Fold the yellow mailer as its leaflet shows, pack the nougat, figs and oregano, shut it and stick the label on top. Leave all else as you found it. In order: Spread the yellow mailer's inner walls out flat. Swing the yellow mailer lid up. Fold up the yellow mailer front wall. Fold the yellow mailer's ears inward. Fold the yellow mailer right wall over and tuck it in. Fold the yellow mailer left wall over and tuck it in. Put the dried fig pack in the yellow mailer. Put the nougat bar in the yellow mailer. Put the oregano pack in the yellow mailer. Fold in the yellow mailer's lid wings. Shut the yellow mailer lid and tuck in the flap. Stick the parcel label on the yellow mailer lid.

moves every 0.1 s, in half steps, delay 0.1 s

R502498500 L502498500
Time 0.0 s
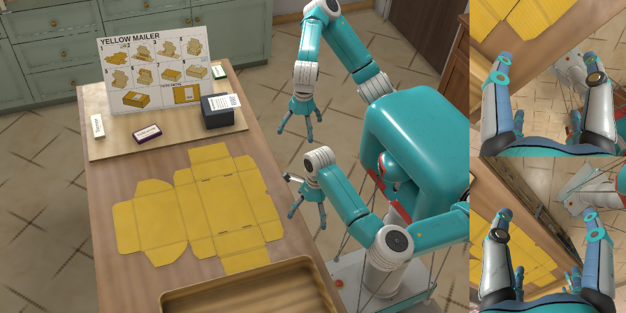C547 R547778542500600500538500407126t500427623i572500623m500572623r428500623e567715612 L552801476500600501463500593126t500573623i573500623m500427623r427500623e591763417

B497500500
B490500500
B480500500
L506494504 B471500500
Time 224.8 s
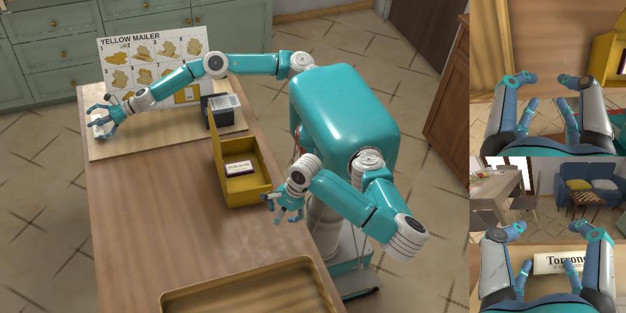C547 R365815582410536476507566575085t500450623i550500623m500548623r449500623e476775625 L528789462477597508415476546045t500529623i530500623m500470623r471500623e598755419

R568498499503500486500m500506500
R575496509503500484500e516440557
R577496509505500482500m500500499e519442547
R575498511505500480500m500498500e521446539
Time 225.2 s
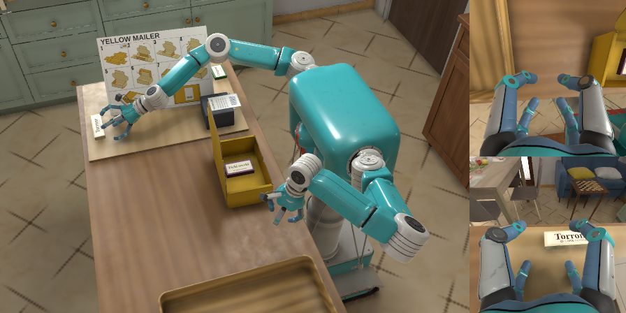C547 R380815582415547477514562577090t500449623i550500623m500553623r449500623e479763638 L528789462477597508415476546045t500529623i530500623m500470623r471500623e598755419

R575502513505500478500e518454533
R573500513506500476500
R573500513506500476500
R573500513506500476500
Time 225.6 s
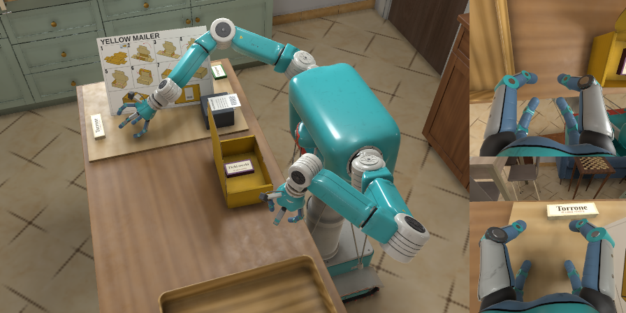C547 R395816585423560479523556579089t500449623i550500623m500551623r449500623e483756643 L528789462477597508415476546045t500529623i530500623m500470623r471500623e598755419

R565500512507500478500
R538498505503500486500
R514494503501500492500
R505476508507500480500e504492498
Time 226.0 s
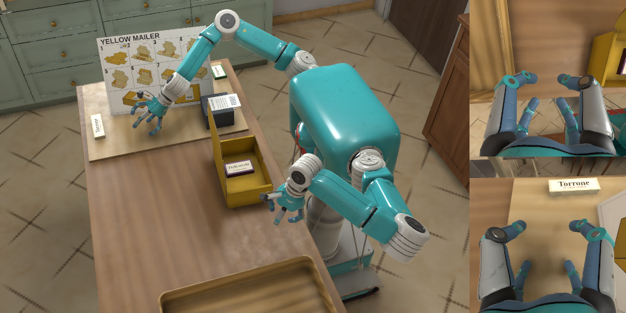C547 R406816587432571482530550581088t500449623i550500623m500551623r449500623e487750648 L528789462477597508415476546045t500529623i530500623m500470623r471500623e598755419

R507460512510498465500e500500498
R509468509511494457500
R507490510513494453500
R507500508515496453500
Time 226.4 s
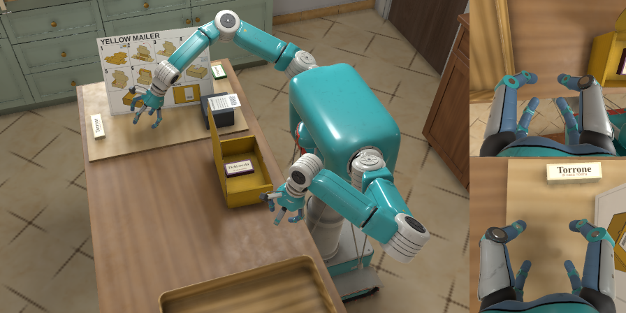C547 R407811590453587487540534585088t500449623i550500623m500551623r449500623e486750647 L528789462477597508415476546045t500529623i530500623m500470623r471500623e598755419

R507500508513496455500
R507498508511496457500
R505500508511496461500
R504498506510498471500
